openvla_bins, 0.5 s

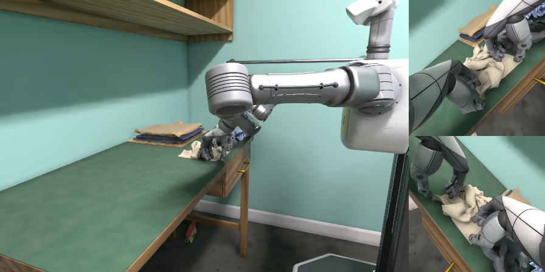R 83 56 1215, 0 97 24, -100 -1 3, 30, tips 15 28 134, 25 74 136, 6 73 135, -11 75 131. L 49 86 1094, 6 95 30, 80 14 -58, 37, tips 14 -24 134, 25 -77 136, 7 -77 136, -11 -78 132. Base. Camera 1171, -1 -97 -25

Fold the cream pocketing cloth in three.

123 129 128 129 127 133 52 128 128 128 128 121 127 128 122 128 128 121 128 127 127 131 128 128 128 43 129 122 128 128 136 128 128 136 128 128 136 128 128 128 128
